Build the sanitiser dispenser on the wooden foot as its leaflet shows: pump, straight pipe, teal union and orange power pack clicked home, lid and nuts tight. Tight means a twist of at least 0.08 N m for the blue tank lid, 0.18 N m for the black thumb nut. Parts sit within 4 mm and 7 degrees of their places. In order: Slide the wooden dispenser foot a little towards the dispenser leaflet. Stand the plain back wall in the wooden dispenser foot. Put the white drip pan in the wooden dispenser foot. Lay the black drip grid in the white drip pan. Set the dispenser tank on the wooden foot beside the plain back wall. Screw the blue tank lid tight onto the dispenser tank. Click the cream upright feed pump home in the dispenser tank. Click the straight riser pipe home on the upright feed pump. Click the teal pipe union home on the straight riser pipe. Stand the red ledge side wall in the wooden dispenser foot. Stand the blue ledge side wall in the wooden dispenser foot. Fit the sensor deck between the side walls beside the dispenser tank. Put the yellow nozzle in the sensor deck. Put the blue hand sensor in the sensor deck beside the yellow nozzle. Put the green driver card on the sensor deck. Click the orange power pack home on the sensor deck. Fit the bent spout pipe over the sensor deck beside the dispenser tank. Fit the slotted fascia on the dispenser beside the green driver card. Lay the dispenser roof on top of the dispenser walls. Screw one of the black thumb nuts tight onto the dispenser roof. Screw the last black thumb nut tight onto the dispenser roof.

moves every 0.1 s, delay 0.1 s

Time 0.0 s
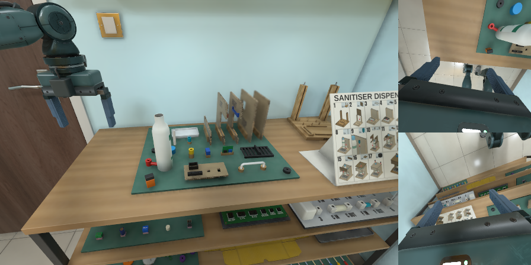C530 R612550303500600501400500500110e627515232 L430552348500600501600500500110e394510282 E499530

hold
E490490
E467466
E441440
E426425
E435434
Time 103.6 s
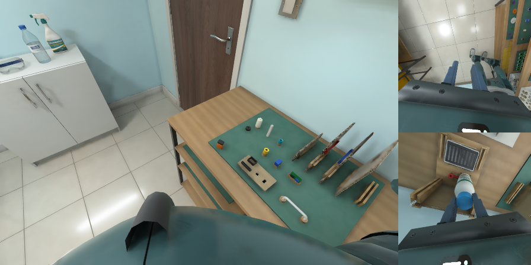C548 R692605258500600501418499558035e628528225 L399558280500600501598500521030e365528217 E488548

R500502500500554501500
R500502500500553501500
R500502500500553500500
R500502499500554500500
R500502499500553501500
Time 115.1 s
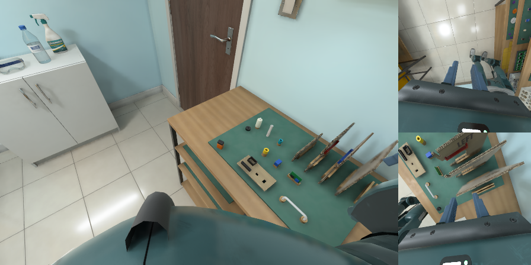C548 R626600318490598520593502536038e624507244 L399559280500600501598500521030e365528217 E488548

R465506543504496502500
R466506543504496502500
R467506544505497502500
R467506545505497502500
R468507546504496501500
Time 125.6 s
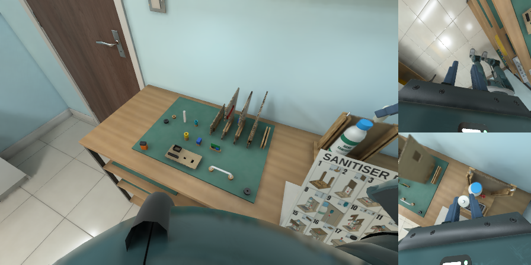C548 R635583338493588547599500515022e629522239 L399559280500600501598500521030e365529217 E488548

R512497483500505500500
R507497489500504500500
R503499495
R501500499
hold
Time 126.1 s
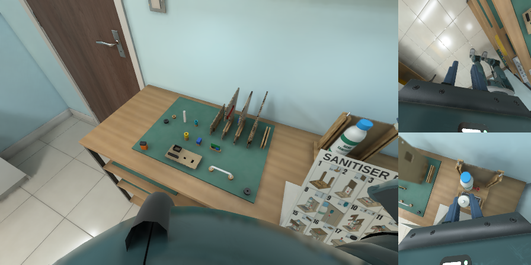C548 R638582332496588547600500509022e628520234 L399559280500600501598500521030e365529217 E488548

hold
hold
R507507506
R515515512
R522524519
R526530523
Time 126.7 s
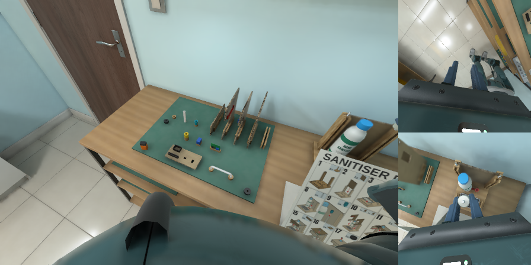C548 R643586336496588547600500509022e630523240 L399559280500600501598500521030e365529217 E488548

R524537522
R520541518500500499500
R513546511
R507549505
R503550501
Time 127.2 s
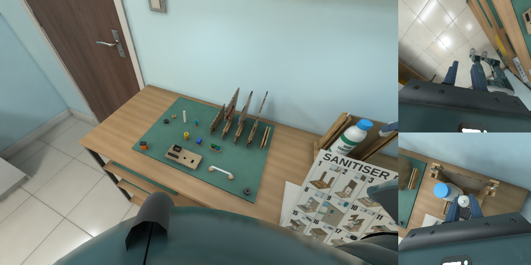C548 R653611345496588547600500510022e631534255 L399559280500600501598500521030e365529217 E488548

R501550500
R500550500
R500547500
R501534499
R500521499
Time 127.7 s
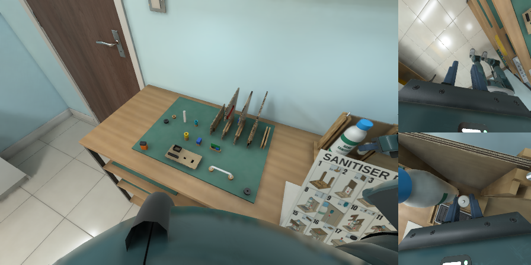C548 R653636345496588547600500510022e629542266 L399559280500600501598500521030e365529217 E488548

R500510500
R500505500
R500503500
hold
hold
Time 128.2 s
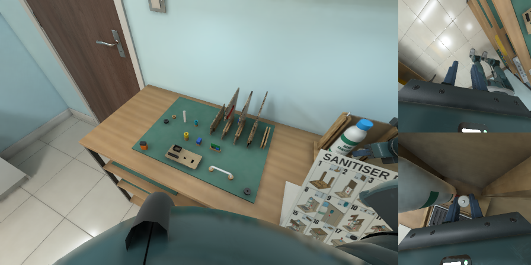C548 R653639346496588547600499510022e628544267 L399559280500600501598500521030e365529217 E488548

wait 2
R500501500
R500503500
R500505499
R500505499
R500505500
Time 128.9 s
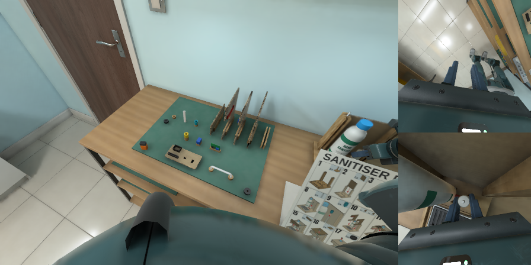C548 R653641345496588547600500510022e628545268 L399559280500600501598500521030e365529217 E488548

R500505500
R500506500
R500505500
R500505500
R500505500
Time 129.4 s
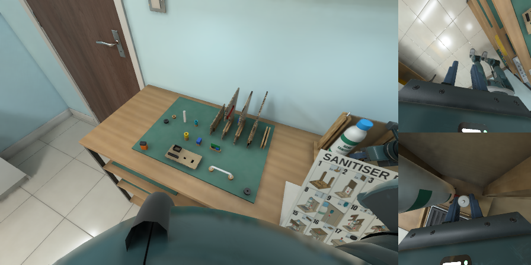C548 R653643346496588547600499509022e628547270 L399559280500600501598500521030e365529218 E488548

R500500500
hold
R500500500
hold
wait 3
R500502500
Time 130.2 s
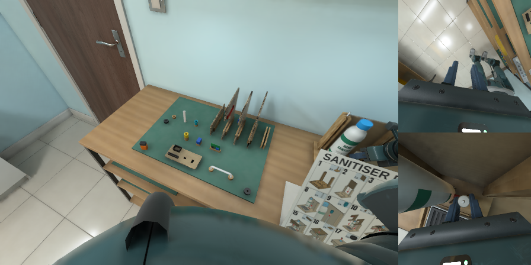C548 R653643346496588547600500509022e628547269 L399559280500600501598500521030e365529217 E488548

R500505500
R500508500
R500511500
R499513500
R499515500
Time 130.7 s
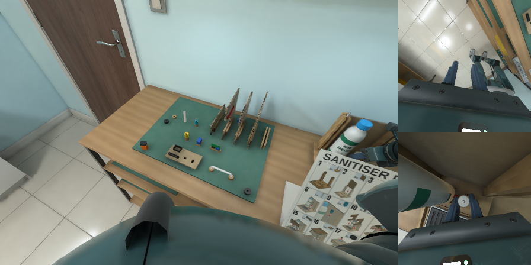C548 R654644346496588548600500509022e628548271 L399559280500600501598500521030e366529218 E488548

hold
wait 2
R499513500
R499509500
R499505500
R499503500
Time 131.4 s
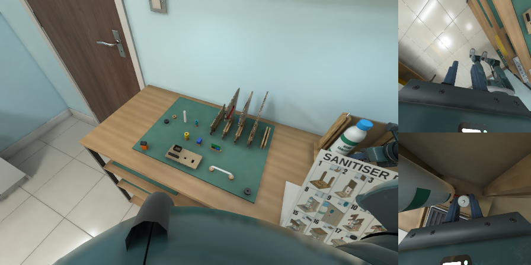C548 R654644346496588548600500509022e628547270 L399559280500600501598500521030e365529218 E488548

R499502500
R499501500
hold
R500500500
hold
R500500500500500500500
hold
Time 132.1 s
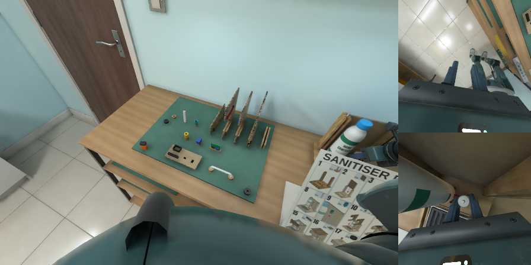C548 R653644346496588547600500509022e628547269 L399559280500600501598500521030e365529217 E488548

hold
R500500500500500500511
hold
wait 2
R500497500
R500488500
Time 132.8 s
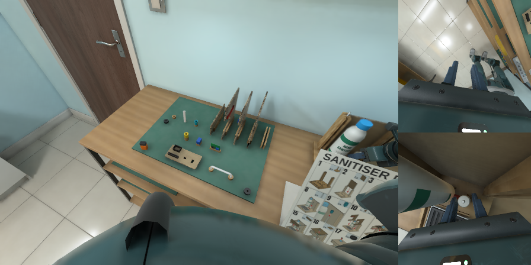C548 R653644345496588547600500509033e628547269 L399559280500600501598500521030e365529217 E488548

R500477500
R500465500
R500457500
R500453500
R500453500
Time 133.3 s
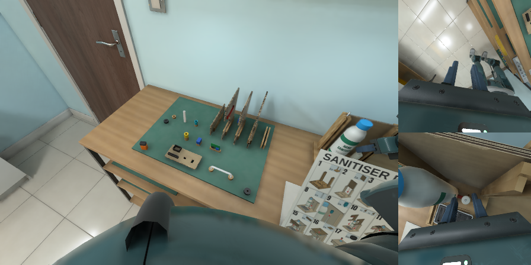C548 R653627345496588547600499509033e630537260 L399559280500600501598500521030e365529217 E488548

R500453500
R500453500
R500453500
R500453500
R500453501
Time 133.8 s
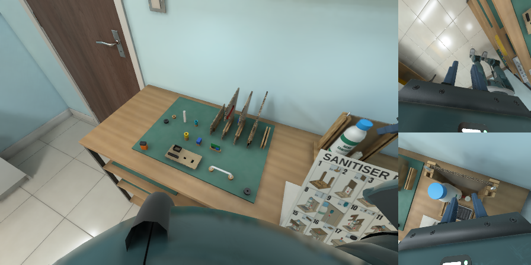C548 R653601345496588547600499509033e631529251 L399559280500600501598500521030e365529217 E488548

R500457501
R500467500
R500477500
R499489500
R500497500
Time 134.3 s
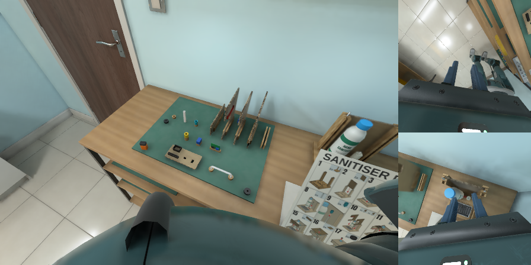C548 R653582345496588547600500509033e631527249 L399559280500600501598500521030e365529217 E488548

hold
hold
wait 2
B502503500
B507509499
B513517498
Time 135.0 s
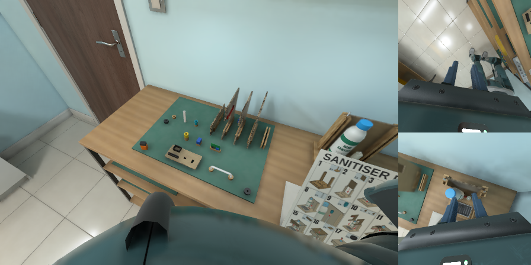C548 R653582345496588547600500509033e630527249 L399558280499600501598500521030e364529218 E488548

B519524497
B522529497
B523531497
B522530497
B520526497
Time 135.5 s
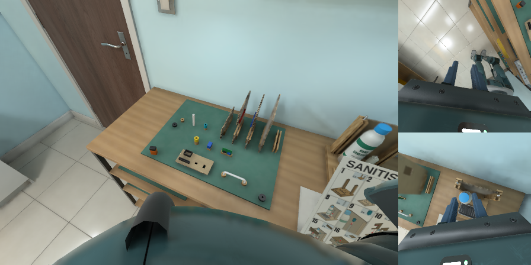C548 R653582345496588547600500509033e631527249 L399559280500600501598500521030e365529217 E488548

B516520498
B509512499
hold
hold
hold
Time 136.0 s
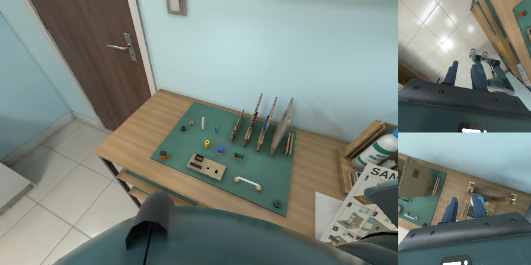C548 R653582345496588547600500509033e631527249 L399559280500600501598500521030e365529218 E488548

hold
hold
hold
hold
hold
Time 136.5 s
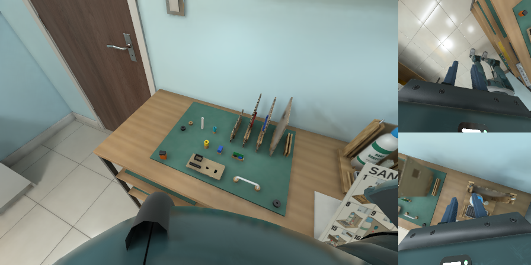C548 R653582345496588547600500509033e631527249 L399559280500600501598500521030e365529217 E488548

hold
R500501500 L500501500
R500507500e500507500 L500507500e500507500
R500515500e500515500 L500515500e500515500
R500520500e500520500 L500520500e500520500
R500520500e500521500 L500520500e500520500
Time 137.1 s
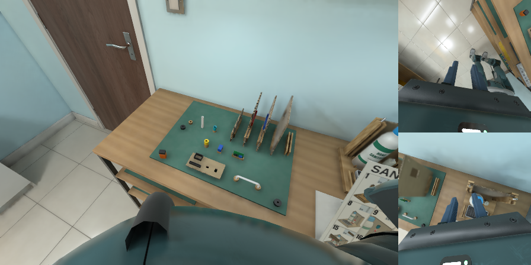C548 R653583345496588547600500509033e631528249 L399559280500600501598500521030e365530217 E488548

R500516500e500517500 L500515500e500517500
Re500508500 L500507500
hold
L500500500
hold
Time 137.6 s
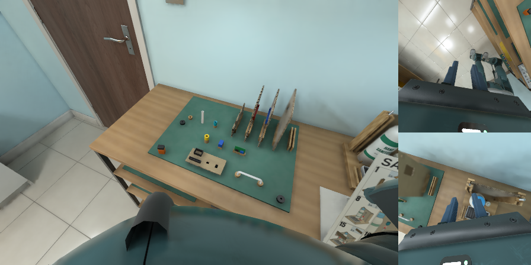C548 R653582345496588547600500509033e631527249 L399559280500600501598500521030e365529217 E488548

hold
E494491
E480469
E463444
E454431
E459439
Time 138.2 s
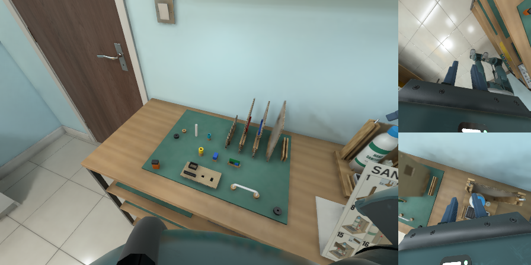C540 R642585357492588547598500518033e628530259 L395562270500600501596500529030e367532204 E483540

hold
hold
hold
hold
hold
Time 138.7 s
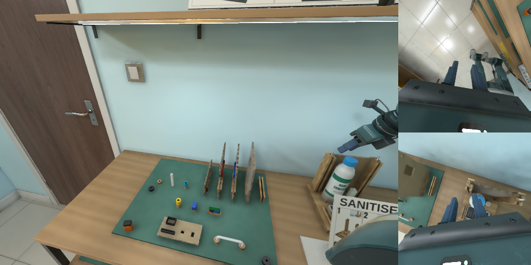C530 R626589371486588545596500529033e624534272 L391566256500600501592500540030e370536188 E476530

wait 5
R497492492
R493484483
R488479471
R485479463
R486484464
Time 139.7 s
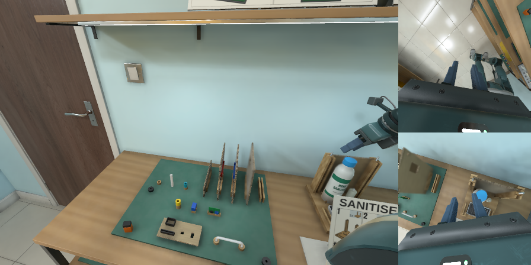C530 R623583362487588546596499529033e624527261 L391566256499600501592500540030e370536188 E476530

R489490473
R494495486
R498499496
hold
hold
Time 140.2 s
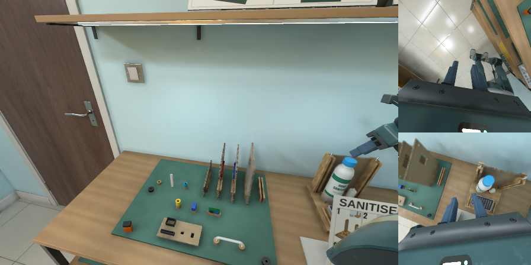C530 R619579353487588545596499529033e623523253 L391566256499600501592500540030e370536188 E476530

hold
R499500501
R497501504501498499500
R495503508502497498500
R492504513503495498500e502508508
R489505517505493497500e503512511
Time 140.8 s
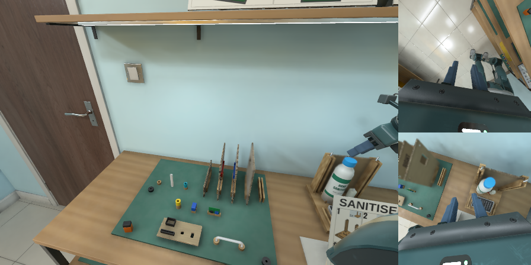C530 R617580356486587547594497534033e624525256 L391566256500600501592500540030e370536188 E476530

R485506521506492496500e503513512
R480506525508490495500
R474506529509488494500
R470505532511487494500e500515523
R465503535513484493500e500519523
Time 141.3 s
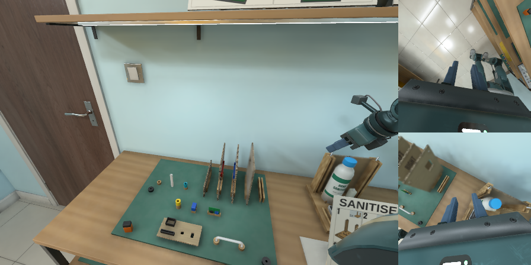C530 R607583369485582556586483548033e625532265 L391566256499600501592500540030e370536188 E476530

R459500538516482491500e498520526
R453497541519479488500
R448493541522477485500
R448488539524476483500
R448485535526475481500
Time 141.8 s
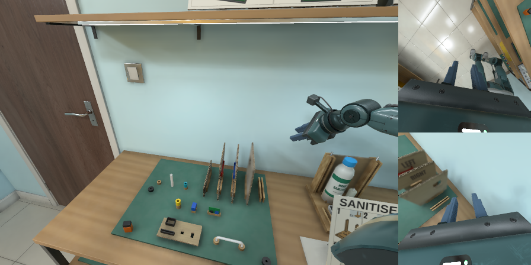C530 R580580392475561575551443564033e622541282 L391566256500600501592500540030e370535188 E476530

R449482531527476478500
R449480527529476476500
R447479522531475474500
R447478517532476471500e486510524
R445477512534476469500e485507524
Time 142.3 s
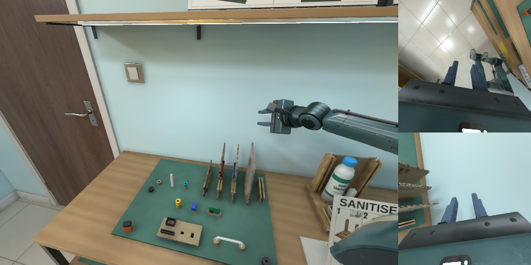C530 R554571405461535585496407536033e615549296 L391566256499600501592500540030e370535188 E476530

R444477506535476469500e484506522
R442480499537476468500e483508521
R440484493538477467500e483505520
R439487487540477467500
R438490482541476467500
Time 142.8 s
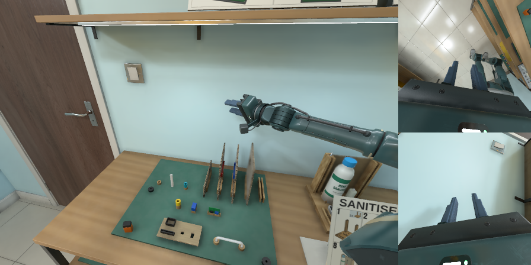C530 R519559405434507575439437452033e605552308 L391566256499600501592500540030e370535188 E476530

R439497477542477467500
R441501472543477468500
R445508469543477469500
R447512467544476469500e478502516
R451518466544476470500
